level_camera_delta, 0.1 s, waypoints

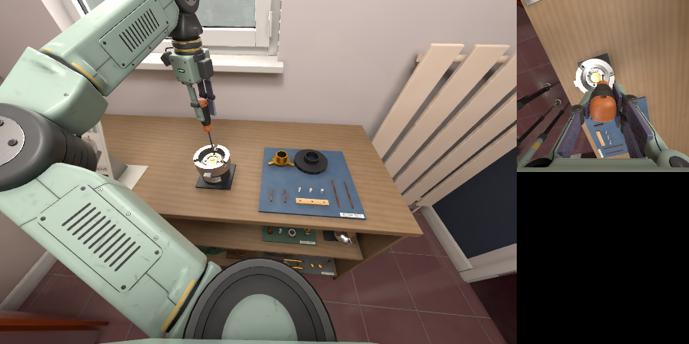R -159 256 469, -1 100 0, 38 0 93, 31. Base. Camera 521, 0 74 67, 100 0 0

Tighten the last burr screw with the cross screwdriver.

R498502498499587500491 B500500500
